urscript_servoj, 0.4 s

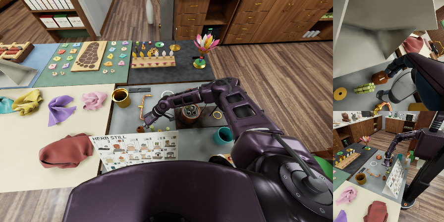R joints 68 18 -115 88 102 -29 -69, 374 70 140, 14 8 -99, -49 87 0, 37, tips 12 14 105, 19 64 106, 5 65 105, -8 34 56, -18 33 50. Torso joints 833. Base. Camera 116 -6 775, 47 -3 -88, -7 -100 0
servoj([1.1924, 0.3182, -2.0117, 1.5343, 1.7850, -0.4977, -1.1991])
rq_move(137)
set_thumb([0.012, 0.014, 0.105])
set_index([0.019, 0.064, 0.106])
set_middle([0.005, 0.065, 0.105])
set_ring([-0.008, 0.034, 0.056])
set_little([-0.018, 0.033, 0.050])
set_torso([0.833])
set_base([0.000, 0.000, 0.0000])

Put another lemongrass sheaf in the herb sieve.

servoj([1.0958, 0.2907, -1.9771, 1.4179, 1.8045, -0.5080, -1.3082])
set_little([-0.018, 0.033, 0.049])
set_base([0.000, 0.000, -0.0004])
